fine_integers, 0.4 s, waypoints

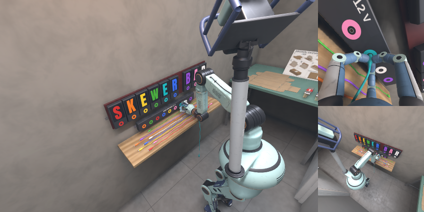R 572 -115 866, 100 -7 -6, -3 -86 50, 6, tips 0 -13 132, 8 5 133, -8 7 133. Base. Camera -244 711 1661, 68 -47 -56, -62 -78 -10
57207,-11542,86647,19753,4621,18334,617,0,-1336,13227,813,538,13256,-777,652,13262,0,0,0

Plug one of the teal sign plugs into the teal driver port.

57166,-11508,86641,19756,4629,18337,2299,0,1117,11003,-2085,-1179,9609,2089,-1211,9595,11,-2,0
